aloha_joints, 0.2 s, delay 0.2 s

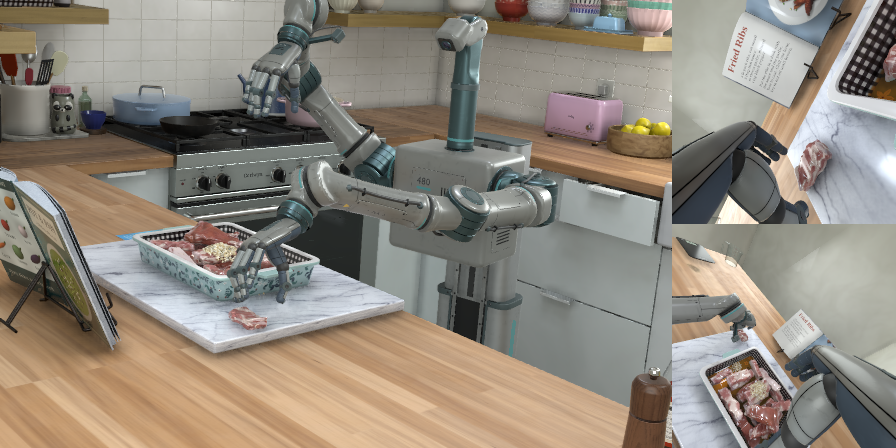R joints 151 40 72 83 -35 -106 68, 513 -148 342, 0 0 -100, 99 13 0, 93, tips 15 -10 122, 21 103 119, 4 105 123, -13 105 119, -28 101 98. L joints 90 3 119 32 23 72 160, 807 86 79, 25 30 -92, -92 38 -13, 64, tips 15 -8 122, 21 -87 123, 4 -87 123, -12 -88 120, -28 -88 105. Torso joints 718. Camera 2005 1164 627, -77 -59 -25, -62 78 6
[1.574, 0.059, 2.070, 0.564, 0.398, 1.259, 2.788, 0.69, 0.015, -0.008, 0.122, 0.021, -0.087, 0.123, 0.004, -0.087, 0.123, -0.012, -0.088, 0.120, -0.028, -0.088, 0.105, 2.630, 0.695, 1.254, 1.447, -0.611, -1.843, 1.182, 1.00, 0.015, -0.010, 0.122, 0.021, 0.103, 0.119, 0.004, 0.105, 0.123, -0.013, 0.105, 0.119, -0.028, 0.101, 0.098, 0.718]

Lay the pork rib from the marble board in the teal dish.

[1.538, 0.037, 2.071, 0.524, 0.398, 1.195, 2.811, 0.69, 0.015, -0.008, 0.122, 0.021, -0.087, 0.123, 0.004, -0.087, 0.123, -0.012, -0.088, 0.120, -0.028, -0.089, 0.105, 2.631, 0.695, 1.254, 1.448, -0.611, -1.843, 1.183, 1.00, 0.015, -0.010, 0.122, 0.021, 0.103, 0.119, 0.004, 0.105, 0.123, -0.013, 0.105, 0.119, -0.028, 0.101, 0.098, 0.718]
